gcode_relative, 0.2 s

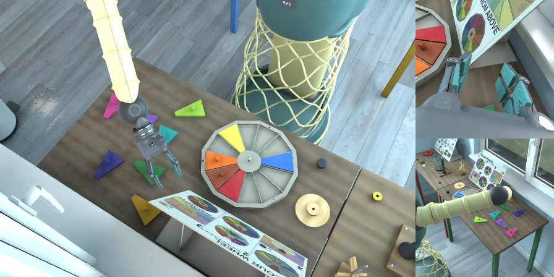R 872 -45 895, 36 70 -62, 89 -46 0, 58. Camera 1171 336 1977, -39 -28 -88, -53 85 -4

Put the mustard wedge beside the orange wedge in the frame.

G91 G1 X31.6 Y-6.3 Z-1.8 A0.0 B0.1 C7.4 S61.4
